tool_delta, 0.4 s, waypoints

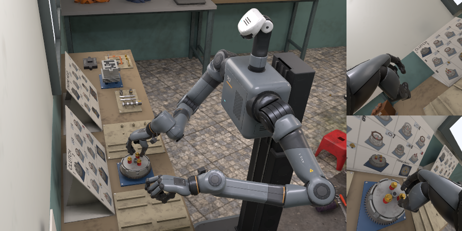R -117 1064 1298, -5 100 1, -93 -5 37, 25, tips 16 27 123, 26 69 124, 6 69 125, -13 41 63. L -35 956 937, -65 75 -4, 75 66 5, 13, tips 17 -26 108, 26 -67 110, 6 -44 75, -13 -40 67. Base. Camera 1154, 2 55 83, 100 -4 0

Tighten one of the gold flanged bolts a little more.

R502500498500500500498t500500500i499497500m500498500r500500503 L500500500t500500500i500500500m500500500r500500499 B500500500
